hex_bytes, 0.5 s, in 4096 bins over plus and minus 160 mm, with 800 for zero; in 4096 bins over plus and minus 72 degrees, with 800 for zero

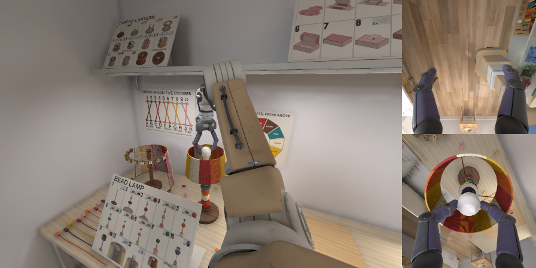R 23 299 640, 1 100 0, 90 0 44, 37, tips 0 -27 145, 0 26 146. L -521 299 -280, 0 100 0, 36 0 93, 126, tips 0 75 146, 0 -74 147. Base. Head -69 19. Camera 651, 0 33 95, 100 0 0

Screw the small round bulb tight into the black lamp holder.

7F98028118047FADC2D388008147F78007ED7F8800800800800800800000800800800800800800800800800800800
